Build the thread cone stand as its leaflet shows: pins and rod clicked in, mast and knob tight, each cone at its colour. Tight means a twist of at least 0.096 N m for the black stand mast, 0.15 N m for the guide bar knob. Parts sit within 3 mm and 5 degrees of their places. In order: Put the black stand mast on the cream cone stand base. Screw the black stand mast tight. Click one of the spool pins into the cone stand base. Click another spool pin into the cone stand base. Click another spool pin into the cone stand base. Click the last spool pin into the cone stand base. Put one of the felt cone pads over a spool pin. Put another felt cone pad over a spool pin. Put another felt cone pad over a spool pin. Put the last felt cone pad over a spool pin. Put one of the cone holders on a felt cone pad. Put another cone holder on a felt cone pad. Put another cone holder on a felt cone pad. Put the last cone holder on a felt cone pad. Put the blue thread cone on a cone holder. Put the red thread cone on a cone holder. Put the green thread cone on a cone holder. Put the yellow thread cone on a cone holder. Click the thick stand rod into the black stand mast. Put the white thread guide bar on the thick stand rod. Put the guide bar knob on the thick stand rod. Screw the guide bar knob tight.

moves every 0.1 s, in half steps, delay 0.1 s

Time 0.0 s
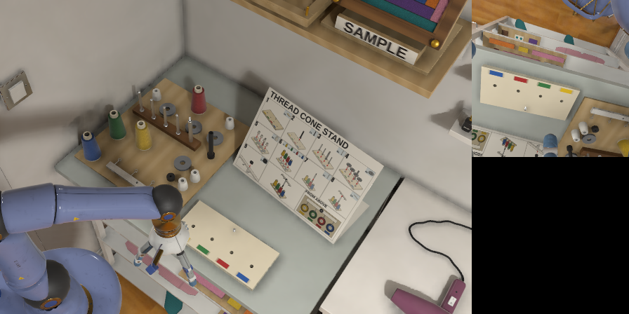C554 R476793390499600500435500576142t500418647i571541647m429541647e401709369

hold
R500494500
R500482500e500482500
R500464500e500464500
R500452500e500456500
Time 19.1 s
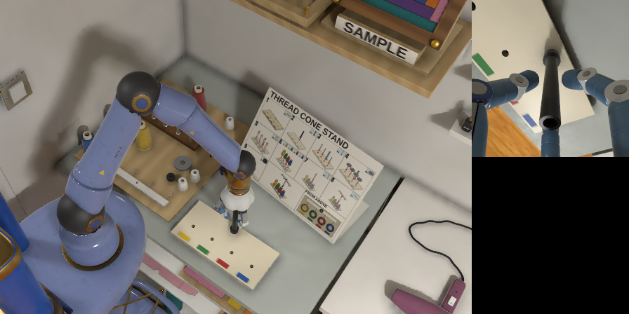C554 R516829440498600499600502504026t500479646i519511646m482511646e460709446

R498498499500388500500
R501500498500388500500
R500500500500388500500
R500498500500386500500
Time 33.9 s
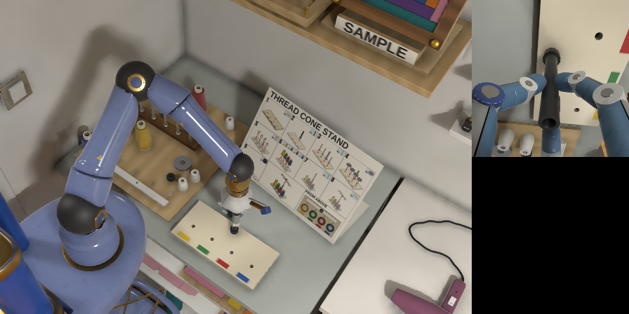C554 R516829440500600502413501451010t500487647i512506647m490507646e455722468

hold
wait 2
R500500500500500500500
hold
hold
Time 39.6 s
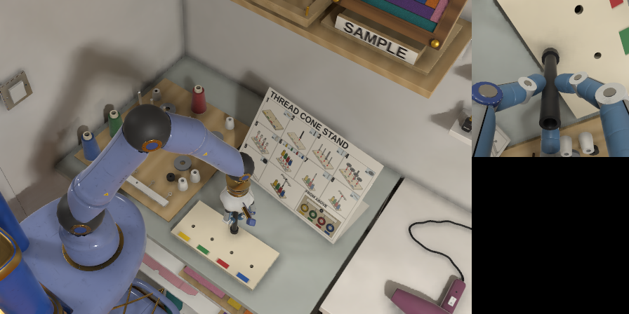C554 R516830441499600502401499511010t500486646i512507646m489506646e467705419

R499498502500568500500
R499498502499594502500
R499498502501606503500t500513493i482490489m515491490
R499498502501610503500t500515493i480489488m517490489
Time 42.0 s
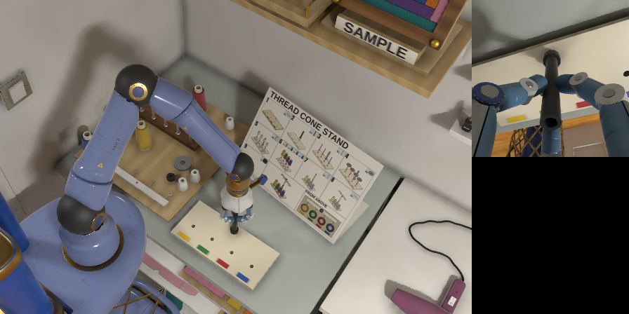C554 R516830440500600501510501401010t500488646i511508646m489507646e457714457

R497500503499608502500
R497500503498604504500t499515492m518489488
R497500503501582503500e493526532
R497500503501552503500
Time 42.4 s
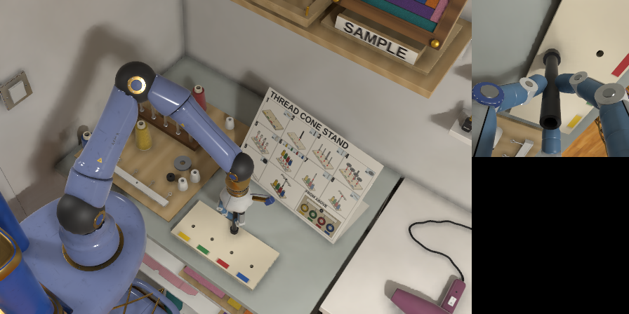C554 R516829440500600501428501431009t500488646i512507646m490507645e455719465

R497500503499526502500
Rt499516491i477488484
hold
hold
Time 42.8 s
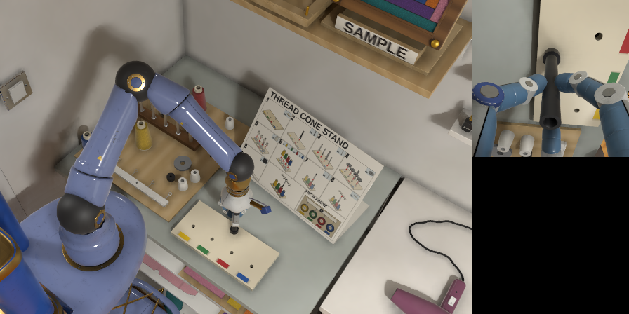C554 R516829440500600501413500451010t500487646i512507646m490507645e454722468

R500500500500500500500
hold
hold
hold
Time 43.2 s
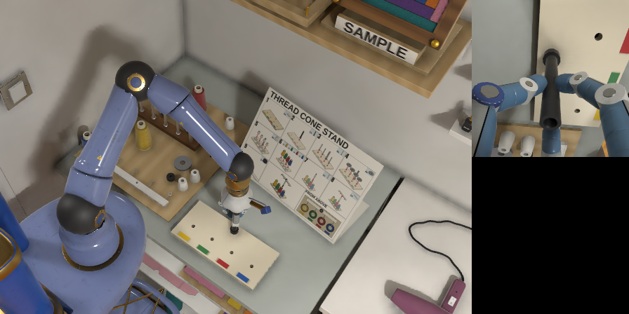C554 R516829440500600501412501452009t500488646i511507646m490507646e454722468

R500500500500500500500
hold
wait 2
R497500501502492501500t499511494i483491490m512492493
R497500503501482503500t500503498i495497497m504498498
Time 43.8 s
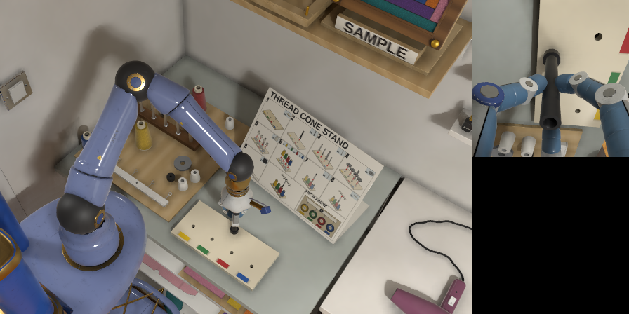C554 R516829440500600501412501452009t500488646i511507646m490507646e454722468

R497500503501464503500t500499500i501500500m500501500
R497500503500444500500t500499500i501500500m499501500
R497500501500416500500t500499500i501500500m498501500
R500502500500396500500t500498500i501500500m498502500
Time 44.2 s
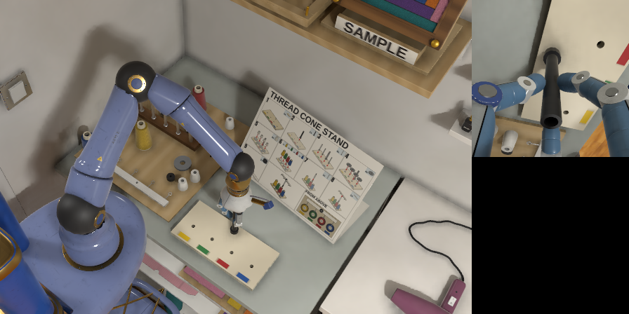C554 R516829440499600502427500431014t500486646i514509647m489508646e455720466

R502502501500388500500t500495500i504501499m495503500
R500500500501384498500t500495500i505501499m495502500
R500498500503384499500t500496500e508478464
R500498500500386500500m497501501
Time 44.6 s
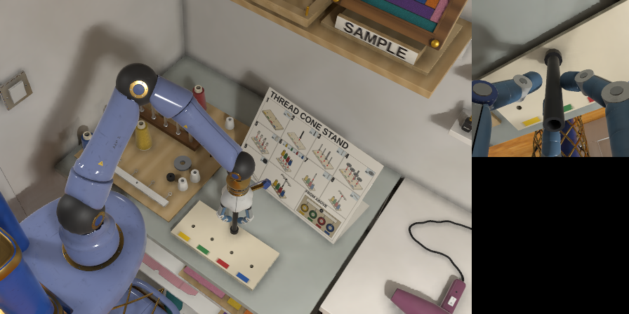C554 R516830441498600500502500400022t500481646i517510646m485510646e457714458

R500498500500386500500i500500501
R500498500500386500500i499500500
R501498498501386498500
R500500500501386498500
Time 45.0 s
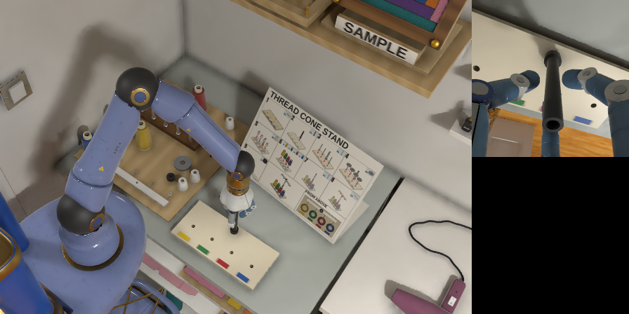C554 R516830441498600499577501436026t500479646i519511647m482511647e459711450

R500500500500386500500
R501498498500386500500
R501498498500386500500
R498498499500388500500
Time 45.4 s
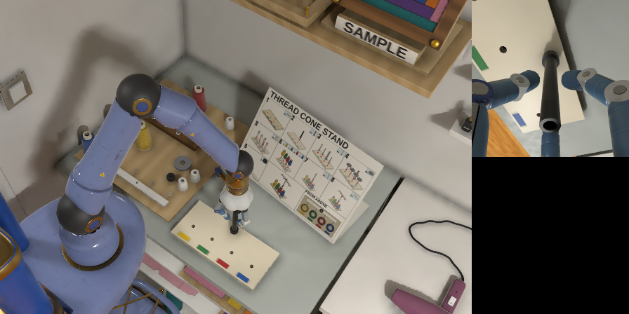C554 R516830440500600499598501518026t500479646i518511646m482511647e461707442

R500500500500406500500
R500500500502430501500
R500500500502462501500
R498500499500488500500
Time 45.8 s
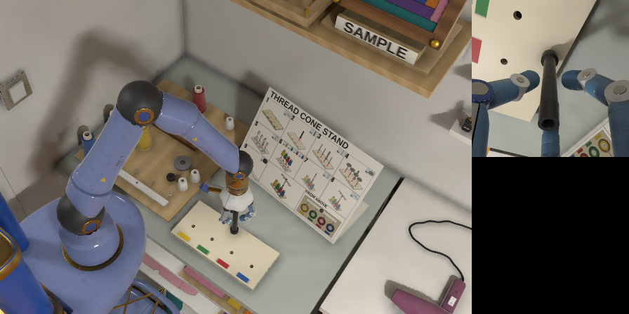C554 R516830440500600499563500577026t500479646i518511646m482511647e462706436

hold
hold
Rt500502500i498499500m503498500
Rt500505500i497498500m504497500
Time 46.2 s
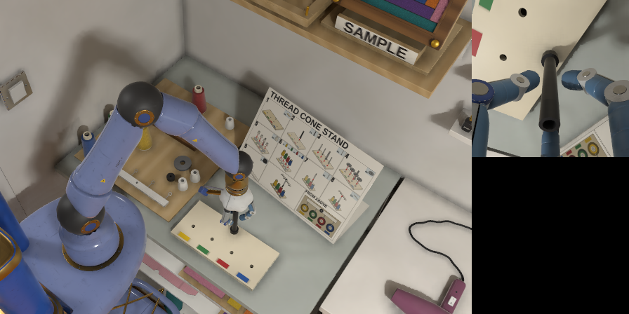C554 R515830440500600500559500581026t500479646i518511646m482511647e462706435

Ri497498500m505497500
Rt500505500i496498500m505497500
Rt500505500i496498500m505497499
Rt500505500i496498500m500500499
